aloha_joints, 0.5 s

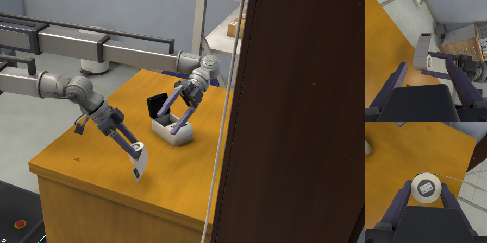R joints -12 83 96 5 -49 -13, 768 -7 95, 63 20 -75, 36 -93 6, 50. L joints 7 207 234 60 -109 -30, 832 74 163, -22 -86 -46, -43 -34 84, 70. Torso joints 565. Camera 1198 -874 795, -27 81 -52, 93 36 7
[0.129, 0.207, 0.234, 1.056, -1.906, -0.517, 0.88, -0.202, 0.083, 0.096, 0.088, -0.854, -0.222, 0.62, 0.565]

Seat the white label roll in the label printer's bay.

[0.128, 0.207, 0.234, 1.055, -1.906, -0.518, 0.88, -0.135, 0.090, 0.103, 0.458, -0.830, -0.823, 0.49, 0.565]
